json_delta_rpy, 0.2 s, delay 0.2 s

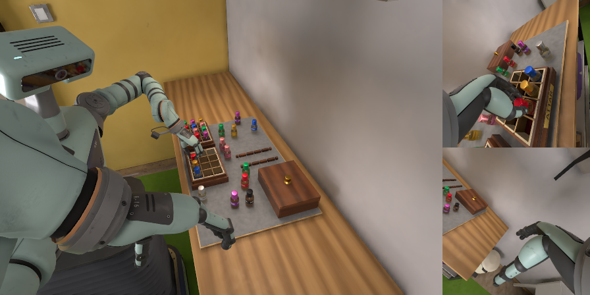R 336 -408 419, 0 0 -100, 100 0 0, 81, tips 13 -10 103, 18 89 104, 3 90 105. L 396 136 87, 0 1 -100, -79 61 0, 16, tips 13 -25 105, 17 -54 105, 4 -54 105. Base. Camera 360 -557 685, 16 75 -64, 96 -27 -7

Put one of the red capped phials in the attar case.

{"left": {"grip": 0.25, "thumb": {"thumb_x": 0.0, "thumb_y": 1.6, "thumb_z": 0.0}, "index": {"index_x": 0.0, "index_y": -1.6, "index_z": 0.0}, "middle": {"middle_x": 0.0, "middle_y": -1.1, "middle_z": 0.1}}}
